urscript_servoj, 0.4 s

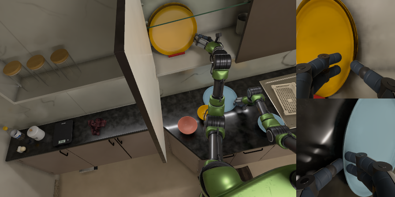R joints 4 35 51 -1 -87 -55, 722 -193 22, 38 49 -78, 48 62 62, 0, tips 0 -10 146, 12 7 147, -12 8 147. L joints -18 61 92 -9 -76 75, 823 105 702, 88 48 4, 45 -80 -39, 14, tips 0 16 146, 12 -15 147, -12 -15 147. Torso joints 702. Base. Camera -32 356 1474, 56 8 -83, -12 -98 -18
servoj([0.0624, 0.6170, 0.8973, -0.0232, -1.5259, -0.9683]) # right
rq_move(255) # right
set_thumb([0.000, -0.010, 0.146]) # right
set_index([0.012, 0.007, 0.147]) # right
set_middle([-0.012, 0.008, 0.147]) # right
servoj([-0.3127, 1.0660, 1.6038, -0.1631, -1.3301, 1.3066]) # left
rq_move(226) # left
set_thumb([0.000, 0.016, 0.146]) # left
set_index([0.012, -0.015, 0.147]) # left
set_middle([-0.012, -0.015, 0.147]) # left
set_torso([0.702])
set_base([0.000, 0.000, 0.0000])

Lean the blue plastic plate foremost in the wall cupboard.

servoj([0.1393, 0.5474, 1.0336, 0.1490, -1.4921, -1.0527]) # right
rq_move(254) # right
set_thumb([0.000, 0.014, 0.131]) # right
set_index([0.012, -0.012, 0.136]) # right
set_middle([-0.012, -0.013, 0.136]) # right
servoj([-0.1722, 0.9730, 1.7391, -0.0571, -1.2332, 1.5644]) # left
set_index([0.012, -0.015, 0.146]) # left
set_middle([-0.012, -0.015, 0.146]) # left
set_base([0.000, 0.000, -0.0002])
